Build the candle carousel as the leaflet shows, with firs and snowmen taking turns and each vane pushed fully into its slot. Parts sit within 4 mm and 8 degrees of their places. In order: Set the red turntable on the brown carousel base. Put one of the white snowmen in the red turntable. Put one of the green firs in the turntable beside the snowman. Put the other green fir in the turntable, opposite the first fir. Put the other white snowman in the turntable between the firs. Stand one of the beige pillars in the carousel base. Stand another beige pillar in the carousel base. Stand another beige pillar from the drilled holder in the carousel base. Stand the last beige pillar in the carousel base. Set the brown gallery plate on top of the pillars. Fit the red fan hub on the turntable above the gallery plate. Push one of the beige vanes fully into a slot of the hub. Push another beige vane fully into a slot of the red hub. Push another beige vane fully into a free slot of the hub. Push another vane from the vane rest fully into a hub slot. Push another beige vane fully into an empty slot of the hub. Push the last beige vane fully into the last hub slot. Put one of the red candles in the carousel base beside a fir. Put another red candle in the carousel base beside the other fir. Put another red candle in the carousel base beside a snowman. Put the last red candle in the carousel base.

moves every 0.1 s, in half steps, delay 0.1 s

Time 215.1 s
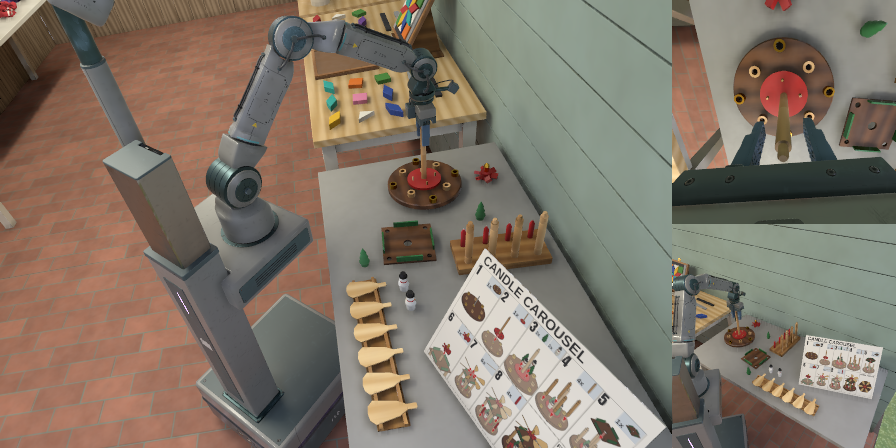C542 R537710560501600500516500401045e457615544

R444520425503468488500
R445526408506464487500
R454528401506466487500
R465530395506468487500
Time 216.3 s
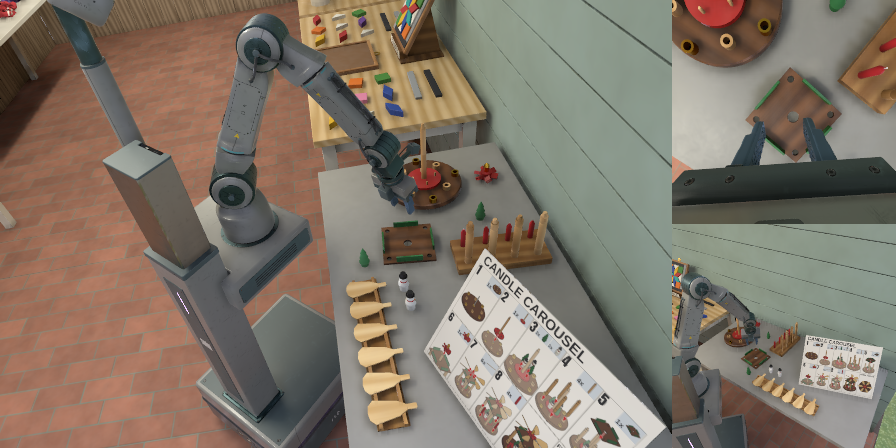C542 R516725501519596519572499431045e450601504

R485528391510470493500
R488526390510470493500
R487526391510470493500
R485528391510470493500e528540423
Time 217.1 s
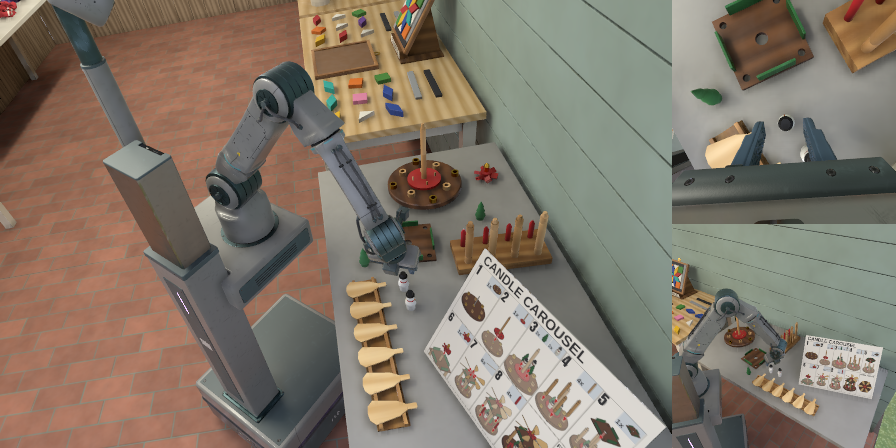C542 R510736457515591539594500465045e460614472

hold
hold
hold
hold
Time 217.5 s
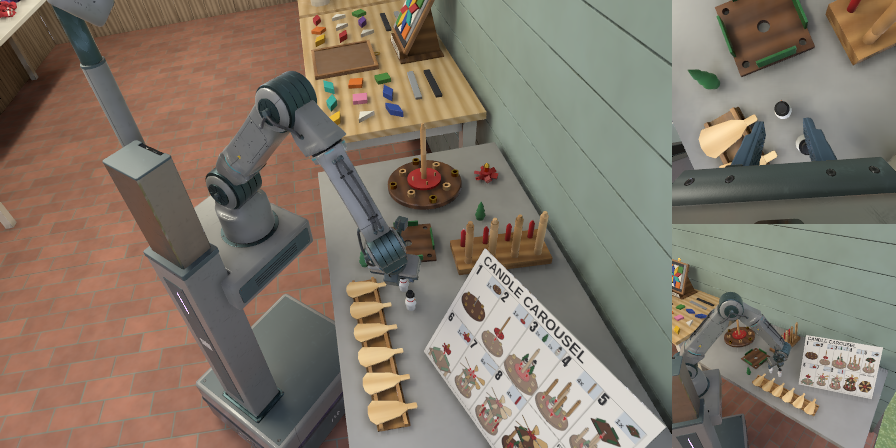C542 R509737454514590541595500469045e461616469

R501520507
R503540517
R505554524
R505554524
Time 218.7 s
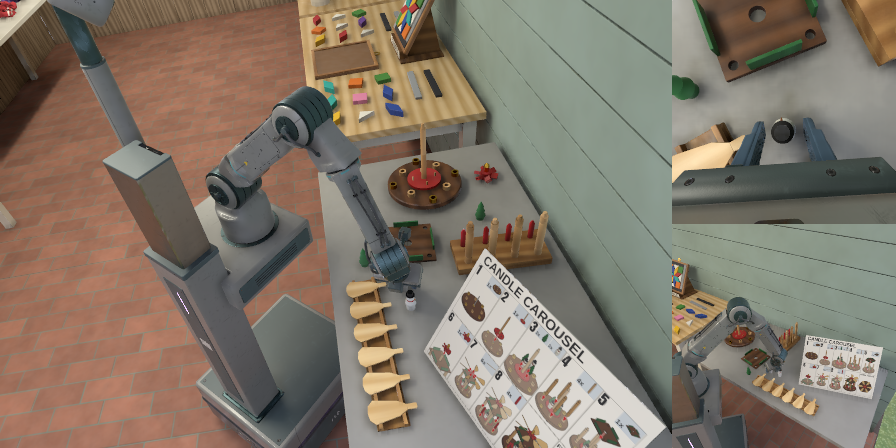C542 R511752460514590541595500469044e468624465

R500500500500500500469
hold
R500496500
R501482503
R502464510500496500500
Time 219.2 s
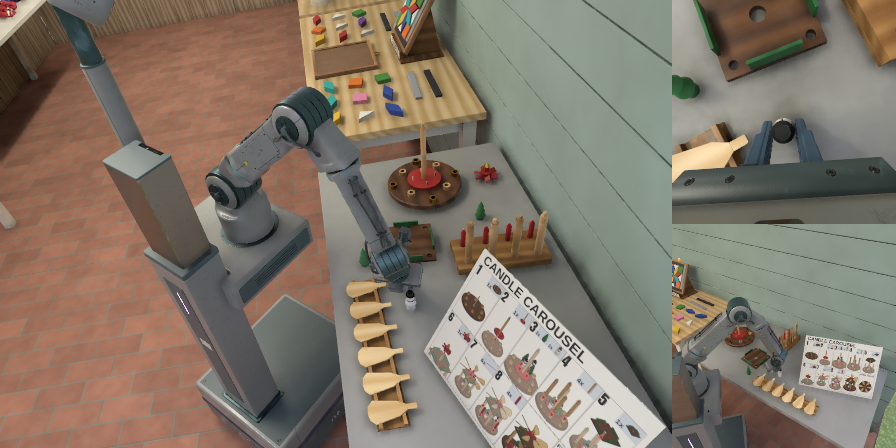C542 R511752460513590541595500469026e467624465

R510454533500488500500
R519450561500480500500
R527458586500472500500
R532466601500466500500
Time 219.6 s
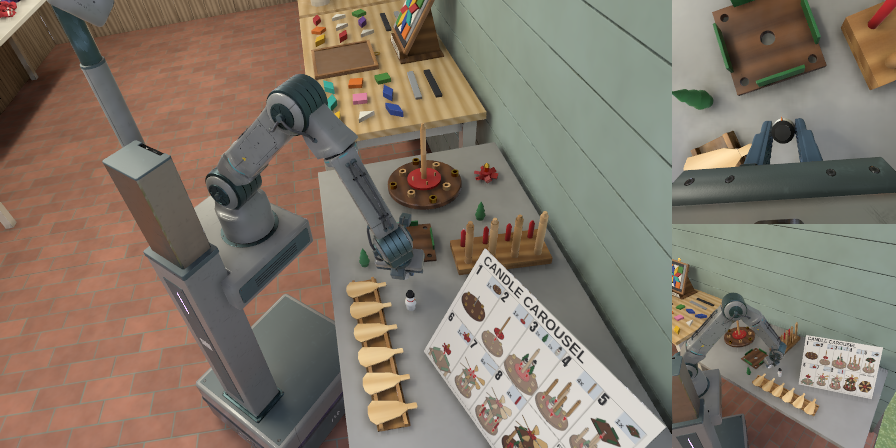C542 R513744467511590542597499476026e465618472

R534474607500464500500
R535478609500464500500e522498560
R535484609500464500500
R536486608500462500500
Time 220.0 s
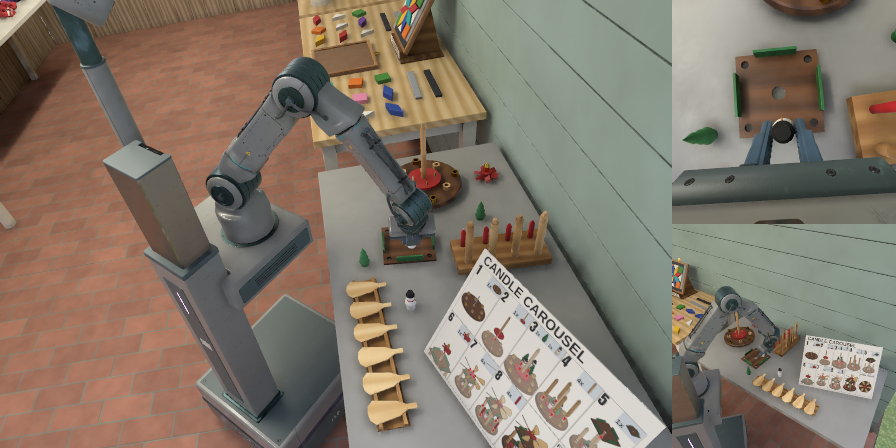C542 R520738488500590543600499501026e468616483

R536490608500462500500
R535492609500464500500
R535496609500464500500
R536496608502462501500
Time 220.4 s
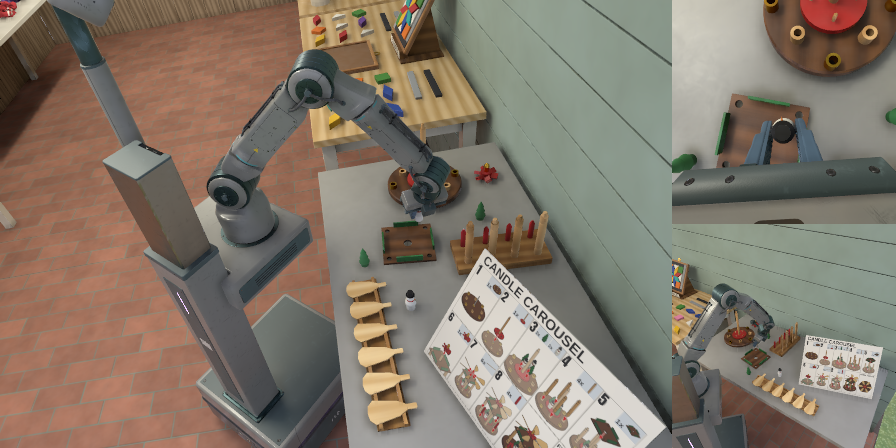C542 R528736511489590541596500527026e474619494

R536498608500462500500
R537500608501464498500
R537500608501464498500
R536502606500462500500
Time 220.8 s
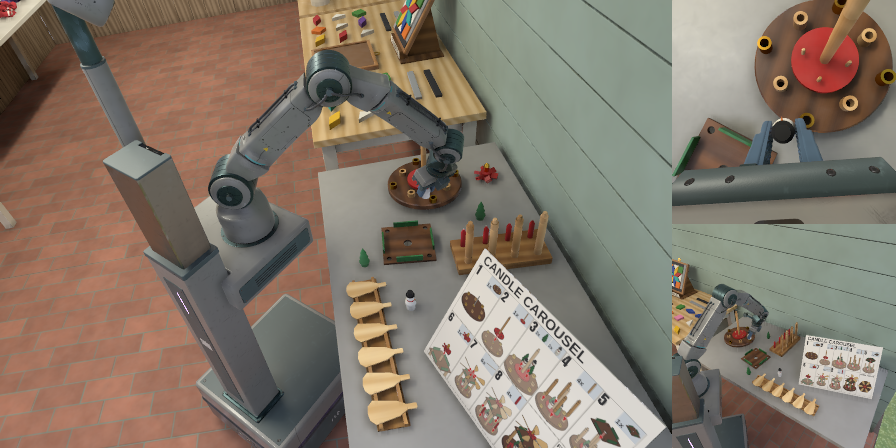C542 R535735533478590536585500552026e481625505

R536504606500462500500e536558566
R534504600500464500500e534562567
R528502580501470498500
R520502553501478498500
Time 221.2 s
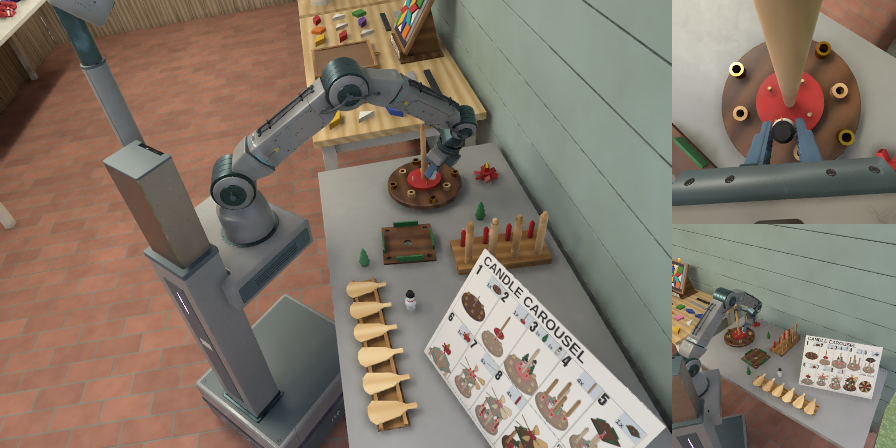C542 R543736555468590529568500573026e488637518

R510502526
hold
hold
R499498497500500500500
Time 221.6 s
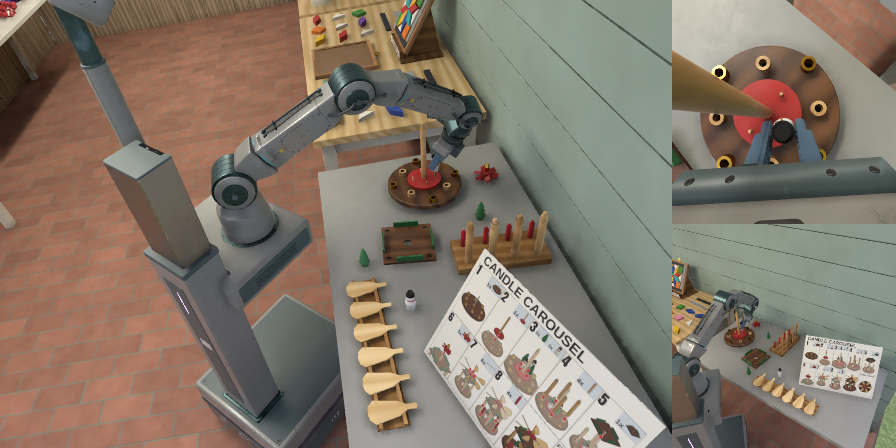C542 R545736562466591526561500580026e491642522

R500500500
R500508500502500501500
R500518500
R501522498502500501500
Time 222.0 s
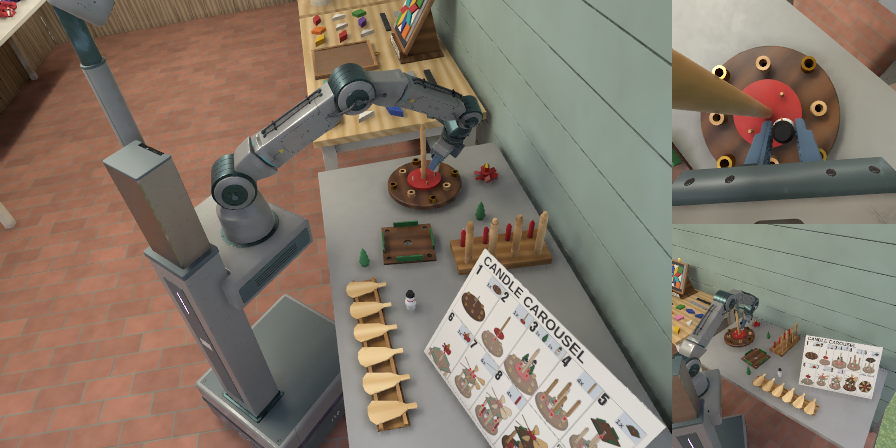C542 R545737562466590526561500580026e491642522

R500520500
R500518500
R500516500
R500512500
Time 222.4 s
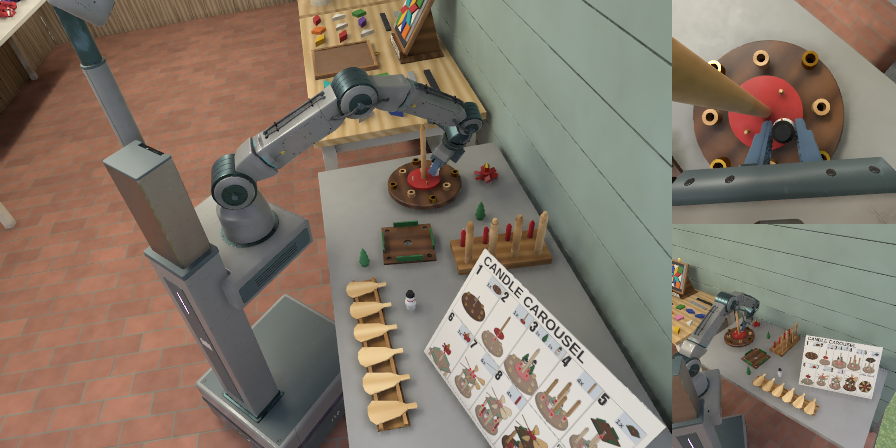C542 R545741562466590527560499580026e492645522

hold
hold
R500502500500500500516
hold
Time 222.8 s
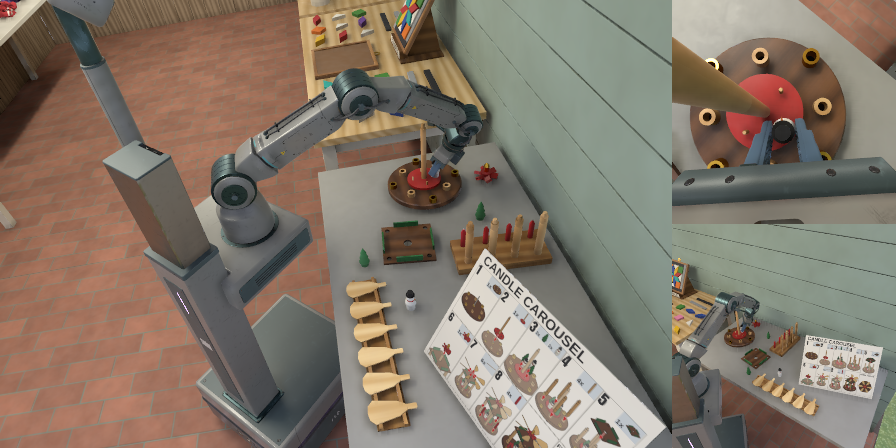C542 R545742562466590527560499580026e493646522

hold
hold
hold
hold
R507482494
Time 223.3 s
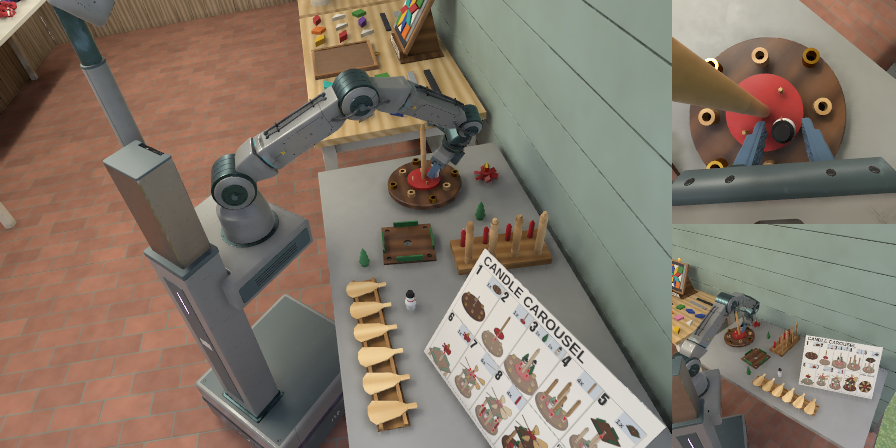C542 R545742562466590527560499580042e493646522

R514464489500502500500
R518458479500512500500
R517466477502522501500
R516478474502530501500
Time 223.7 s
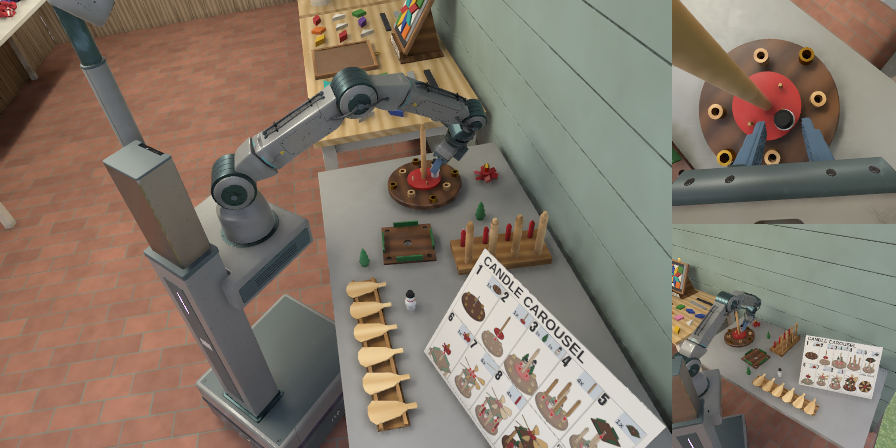C542 R548736559467590529565499576042e492644520

R513488475501536503500
R510494478503540503500
R510498478504540502500
R510500478502540501500
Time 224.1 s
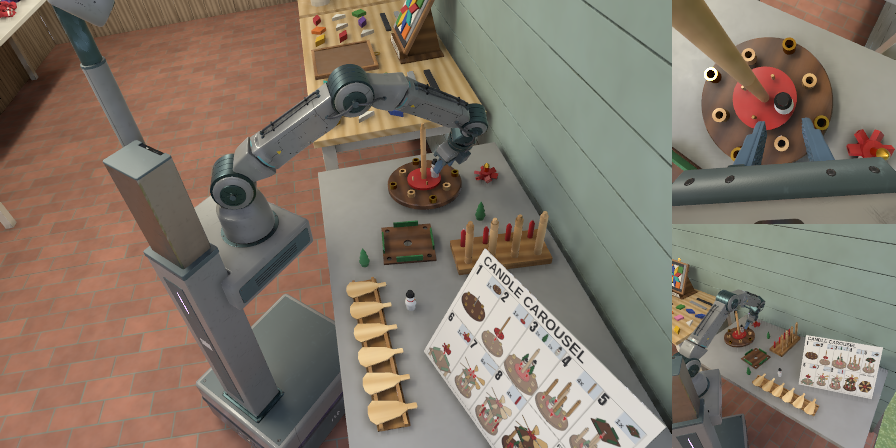C542 R551734555475589538582499557042e490639515

R510500478502538501500
R510502478502538501500
R510500476502540501500
R510502476502540501500
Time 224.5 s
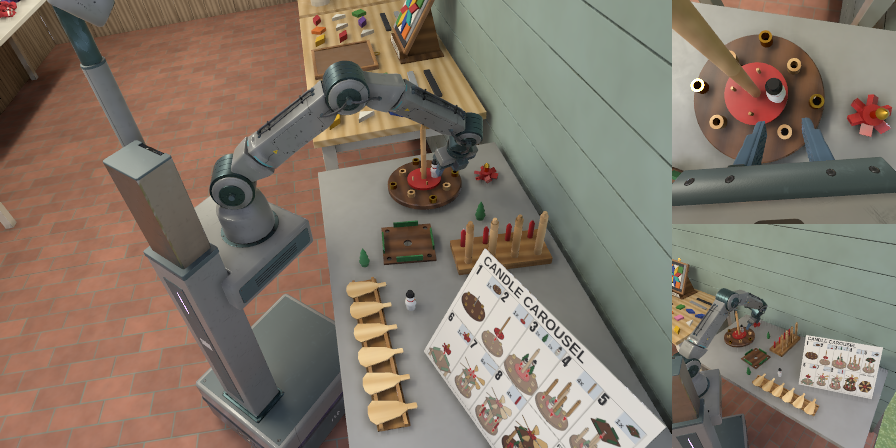C542 R553734550486588545595499532042e488635511

R510500476502538501503
R510502476504538502500
R510502476504540500500
R509502475503540499500e485478494
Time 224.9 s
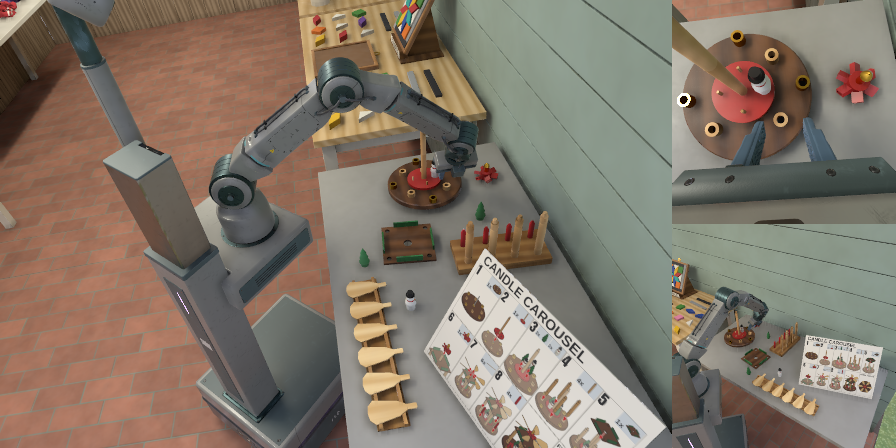C542 R555734545499587549600499504045e486631508

R509502475503540499500
R510502476503538499500
R510502476503538499500
R510502476502538501500
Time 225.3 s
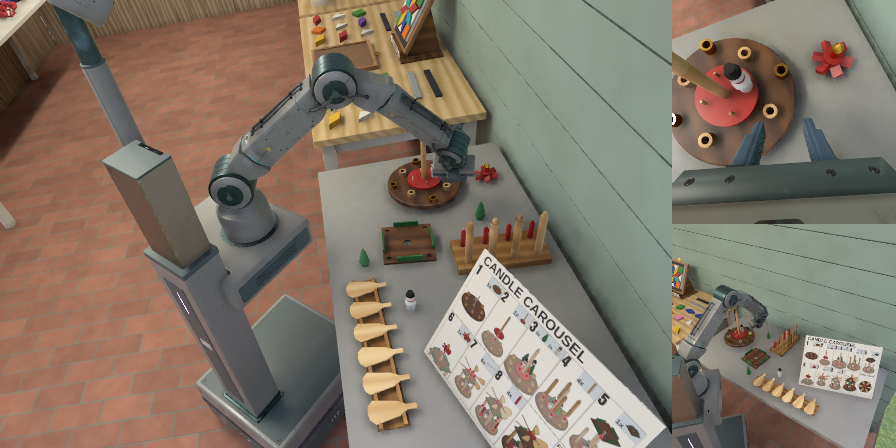C542 R557735540513586549597499476045e483627506

R509502475502540501500
R509502474503540499500
R509502474501540498500
R509502474501538498500
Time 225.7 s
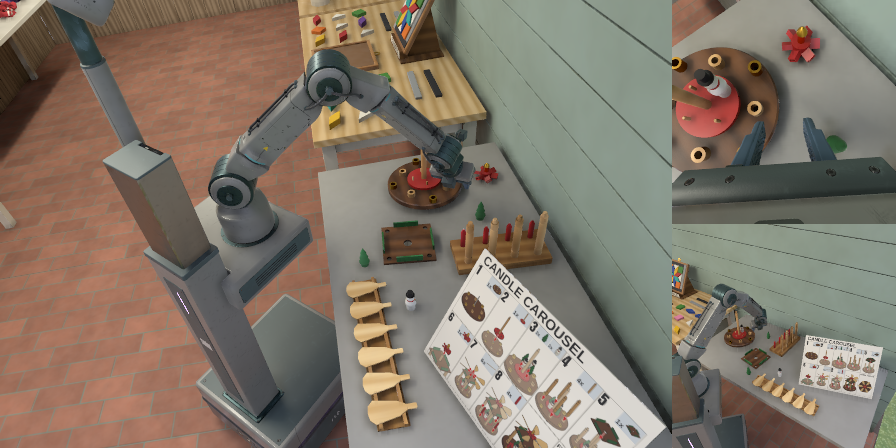C542 R559735534527585545586499450045e480624504

R509502474503538499500
R510502472503540499500
R510502472501540498500
R509502474501538498500
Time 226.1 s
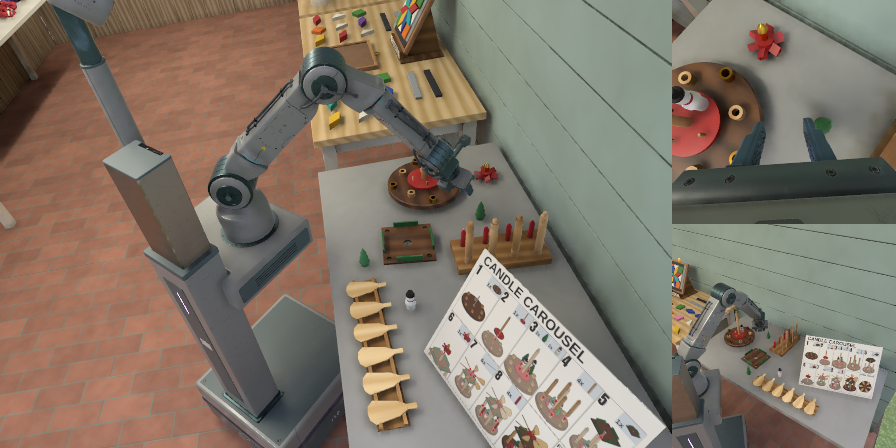C542 R561736528539584537569499428045e478622503

R508502473502538496500
R508502471502540496500
R508504471501540498500
R509504474501540498500
